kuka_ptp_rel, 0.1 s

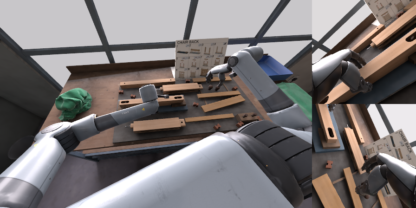R joints -23 60 30 113 68 -77 -19, 411 -561 172, -13 -19 -97, 95 26 -18, 53, tips 17 13 124, 27 81 125, 6 84 125, -16 83 121. L joints 59 13 -80 92 23 -73 78, 507 -175 79, -1 -1 -100, -95 32 0, 56, tips 16 -10 124, 27 -82 125, 6 -83 125, -16 -82 121. Torso joints 687. Base. Head -24 55. Camera 116 -30 631, 52 -23 -82, -41 -91 0

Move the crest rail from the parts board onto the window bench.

R: GRIP(55.1)
L: GRIP(56.2)
